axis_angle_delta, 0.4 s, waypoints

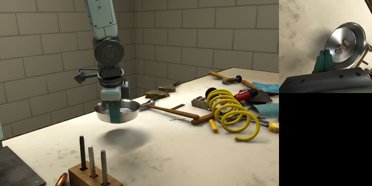R 364 249 986, 0 33 -94, 0 94 33, 5. Camera 449 -458 1264, -2 96 -28, 100 1 -3

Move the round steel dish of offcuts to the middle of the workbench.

position: 15.5 -6.1 0.1; rotation: 0.69 -0.16 -0.71 0.7; gripper: 0.1
